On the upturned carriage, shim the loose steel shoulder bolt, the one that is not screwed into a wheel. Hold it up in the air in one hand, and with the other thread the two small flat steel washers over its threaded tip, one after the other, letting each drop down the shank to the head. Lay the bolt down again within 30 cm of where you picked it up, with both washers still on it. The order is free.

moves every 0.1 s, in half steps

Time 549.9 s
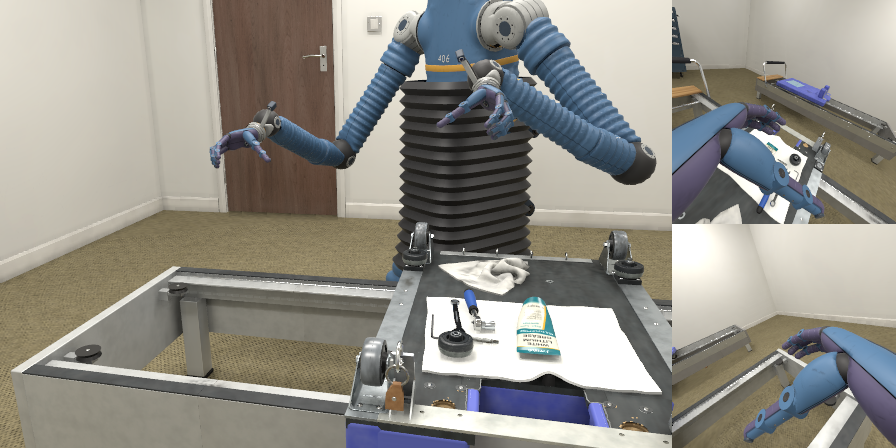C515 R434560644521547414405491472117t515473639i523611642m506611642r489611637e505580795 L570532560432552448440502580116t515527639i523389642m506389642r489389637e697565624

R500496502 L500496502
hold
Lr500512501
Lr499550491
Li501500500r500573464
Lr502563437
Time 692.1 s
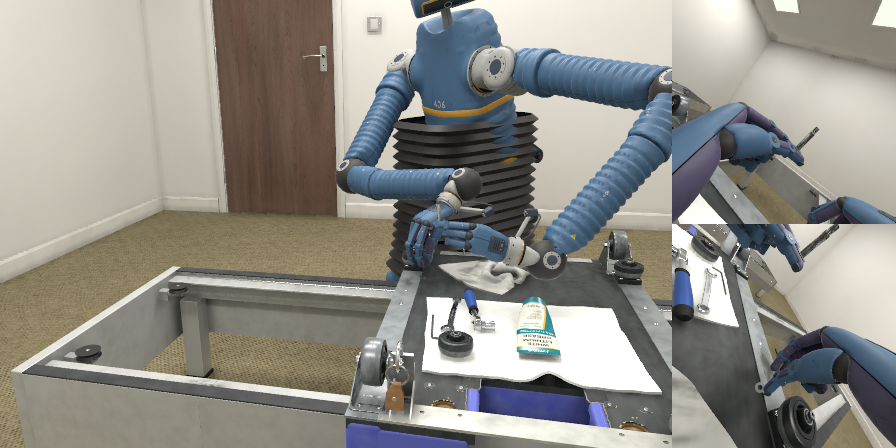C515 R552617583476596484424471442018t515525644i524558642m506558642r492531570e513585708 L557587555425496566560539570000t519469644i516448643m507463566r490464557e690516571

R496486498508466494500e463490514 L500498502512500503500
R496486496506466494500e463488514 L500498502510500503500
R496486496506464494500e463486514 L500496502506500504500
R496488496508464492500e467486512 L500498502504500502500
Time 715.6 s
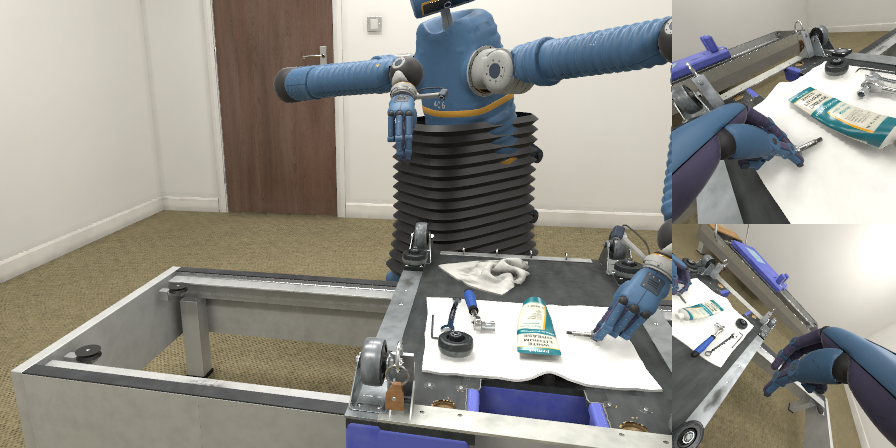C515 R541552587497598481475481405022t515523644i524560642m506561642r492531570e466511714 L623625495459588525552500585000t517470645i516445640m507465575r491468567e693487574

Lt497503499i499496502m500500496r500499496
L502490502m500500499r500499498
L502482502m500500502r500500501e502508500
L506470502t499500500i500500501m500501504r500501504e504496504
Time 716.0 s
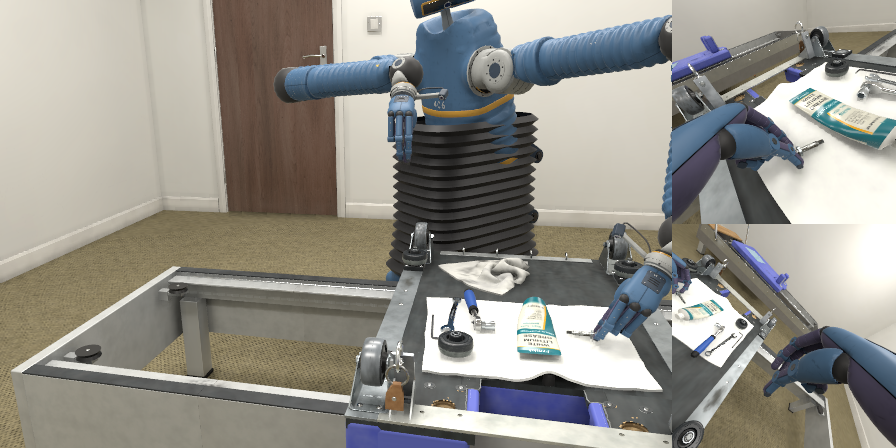C515 R541552587497598481475481405022t515523644i524560642m506561642r492531570e466511714 L623623495459587525552500585004t516472644i515441642m506465574r491468565e693486574

L510454503t499506500i500498500m500501507r500501506e500480504
L521442511i500498500m501501505e500462508
L531434520m500500503e505450514
L538430526m500500503r500500501e509446520
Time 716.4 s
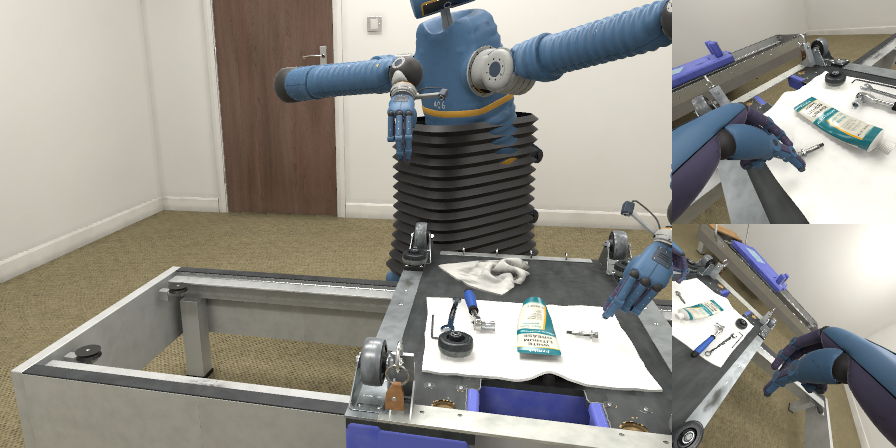C515 R541551587497598481475481405022t515523644i524560642m506561642r492531570e466511714 L628611497459588525552500585009t517476644i515439642m506466578r491468570e695475577

L540434530e507448520
L538444528e505456518
L531448522t498501500e503464516
L525460519e501476510
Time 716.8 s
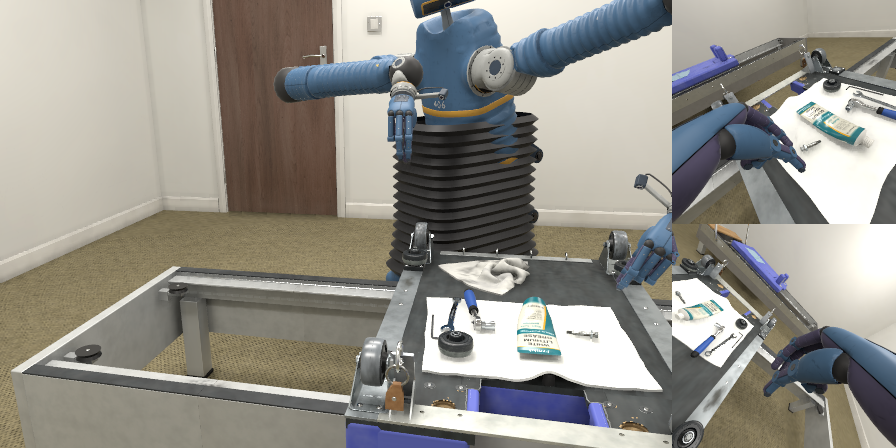C515 R541552587497598481475481405022t515523644i524560642m506561642r492531570e466511714 L636600502459588525552500585010t516477644i515439642m506466579r491468570e698463583

L519470515e498486504
L511478509m500499502e498494500
L506488506t499501499e496506494
Le494510492
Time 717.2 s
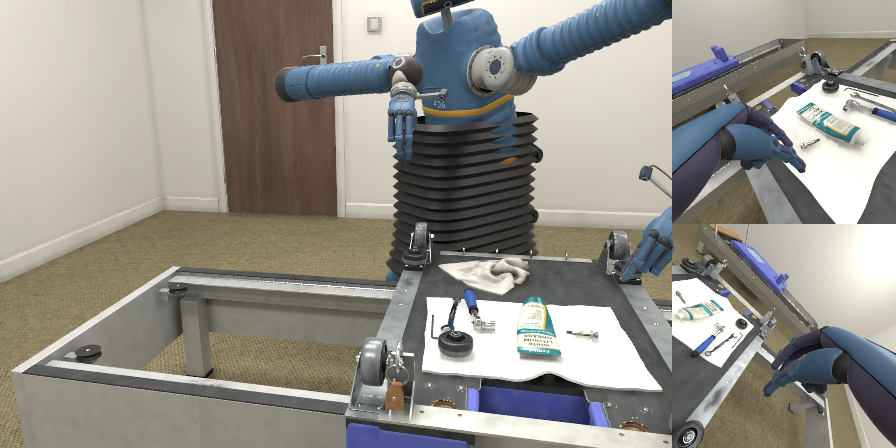C515 R541552587497598481475481405022t515523644i524560642m506561642r492531570e466511714 L638597504459588525552500585010t516477644i515439642m506466579r491468570e698458585

L500496502m500499502
Lt499502499
Lm500500502
hold
Lm500500502
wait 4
Lm500500502
hold
Lt499503498i500501500
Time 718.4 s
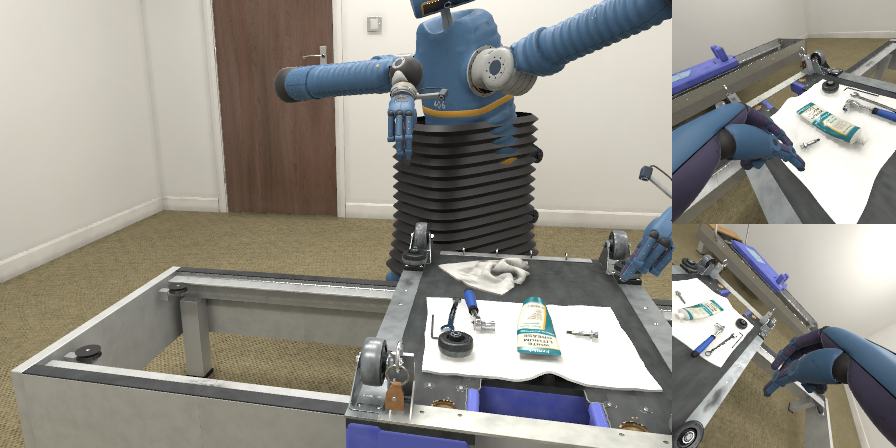C515 R541552587497598481475481405022t515523644i524560642m506561642r492531570e466511714 L638597504459588525552500585008t516475644i515438642m506466580r491468570e698458585

hold
hold
hold
hold
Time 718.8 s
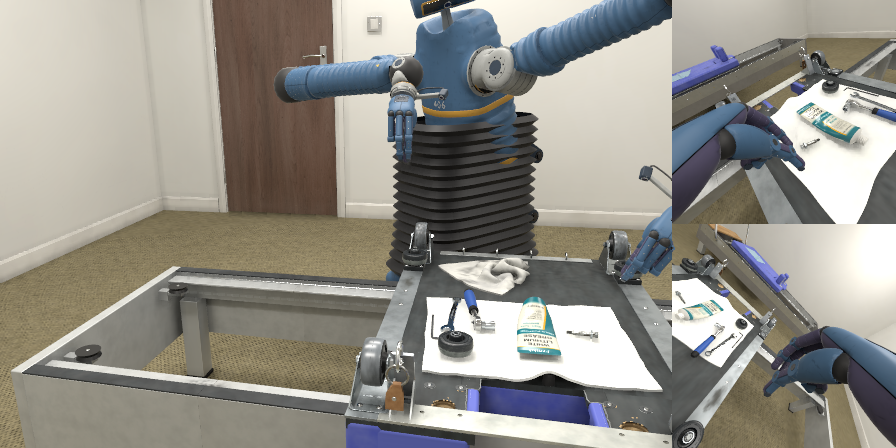C515 R541552587497598481475481405022t515523644i524560642m506561642r492531570e466511714 L638597504459588525552500585007t517474644i515438642m506466580r491468570e698458585

done
